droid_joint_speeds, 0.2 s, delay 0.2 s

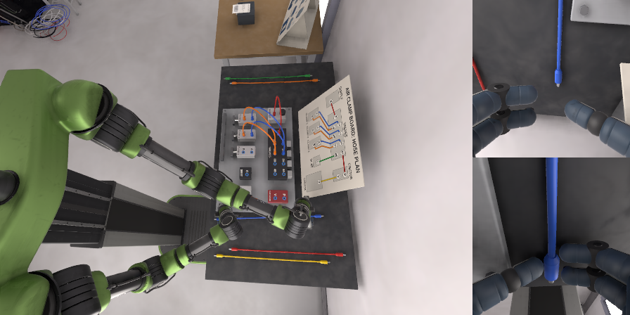R joints -32 -1 93 41 -92 121, 313 22 823, -33 -10 -94, 17 -98 5, 14, tips 0 -15 129, 12 15 130, -12 15 130. L joints -22 37 57 -41 -91 -64, 717 47 939, 34 -6 -94, 4 100 -5, 24, tips 0 21 130, 12 -20 131, -12 -20 131. Torso joints 700. Base. Camera 530 -73 2014, -12 33 -94, 99 5 -11

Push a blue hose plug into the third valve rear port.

[0.00, 0.00, 0.00, 0.00, 0.00, 0.00, 1.00, 0.000, -0.005, -0.001, 0.000, -0.016, 0.002, 0.000, -0.006, -0.001, 0.00, 0.00, 0.00, 0.00, 0.00, 0.00, 0.81, 0.000, 0.000, 0.000, 0.000, 0.000, 0.000, 0.000, 0.000, 0.000, 0.000, 0.000, 0.000, 0.00]
